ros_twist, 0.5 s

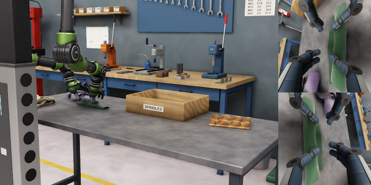R 434 -51 52, 64 40 -65, 72 -3 69, 21, tips 0 -19 145, 12 19 146, -12 19 147. L 439 39 51, 61 -45 -65, -72 2 -69, 21, tips 0 19 145, 12 -19 147, -12 -19 147. Base. Camera -1076 -1496 458, 79 59 -17, 60 -80 0

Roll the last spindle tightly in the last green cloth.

right_twist: {linear: {x: 0.046, y: -0.002, z: -0.006}, angular: {x: 0.00, y: 0.00, z: -0.01}}
right_gripper: {position: 0.025}
right_thumb: {thumb_x: 0.000, thumb_y: -0.002, thumb_z: 0.002}
right_index: {index_x: 0.000, index_y: 0.000, index_z: 0.000}
right_middle: {middle_x: 0.000, middle_y: 0.000, middle_z: 0.000}
left_twist: {linear: {x: 0.046, y: -0.002, z: -0.006}, angular: {x: 0.00, y: 0.00, z: 0.00}}
left_gripper: {position: 0.025}
left_thumb: {thumb_x: 0.000, thumb_y: 0.002, thumb_z: 0.000}
left_index: {index_x: 0.000, index_y: 0.000, index_z: 0.000}
left_middle: {middle_x: 0.000, middle_y: 0.000, middle_z: 0.000}
cmd_vel: {linear: {x: 0.000, y: 0.000}, angular: {z: 0.000}}
